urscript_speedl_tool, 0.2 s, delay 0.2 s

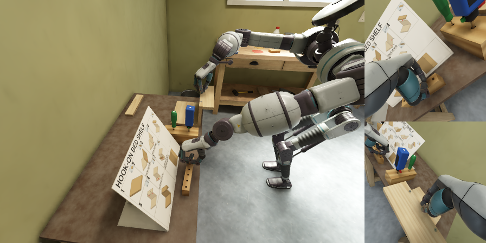R 129 534 980, 0 100 0, -93 0 -37, 0, tips 20 51 153, 30 65 155, 6 63 154. L 42 676 530, -8 98 -20, 98 5 -17, 0, tips 24 -46 133, 27 -68 136, 9 -54 85. Base. Camera 727, 1 62 78, 100 -1 0

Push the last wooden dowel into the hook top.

speedl(in_tool([0.000, 0.000, 0.000, 0.00, 0.00, 0.00]), a=5) # right
rq_move(255) # right
set_thumb([0.000, 0.000, 0.000]) # right
set_index([0.000, 0.000, 0.000]) # right
set_middle([0.000, 0.000, 0.000]) # right
speedl(in_tool([0.000, 0.000, 0.000, 0.00, 0.00, 0.00]), a=5) # left
rq_move(255) # left
set_thumb([0.001, -0.020, -0.010]) # left
set_index([0.005, 0.018, -0.014]) # left
set_middle([0.000, -0.006, -0.008]) # left
set_base([0.000, 0.000, 0.00])
